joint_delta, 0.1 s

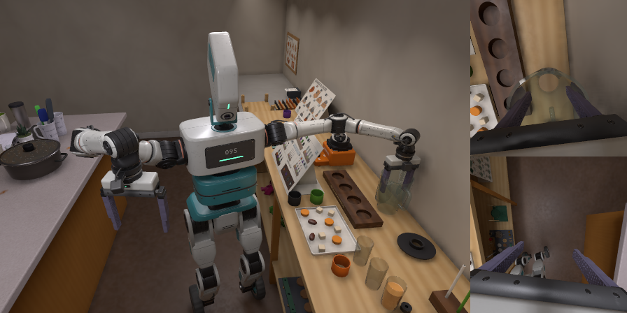R joints 146 52 -121 84 -60 109 -127, 430 -360 362, 0 0 -100, -42 -91 0, 128. L joints 126 90 -121 64 -92 94 -42, 330 703 119, 0 0 -100, 26 97 0, 90. Torso joints 389. Base. Camera 1079 -308 932, -81 28 -51, 34 94 -2

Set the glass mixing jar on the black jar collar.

R501503500501499500499500 L518494533503481546524515 B500500500
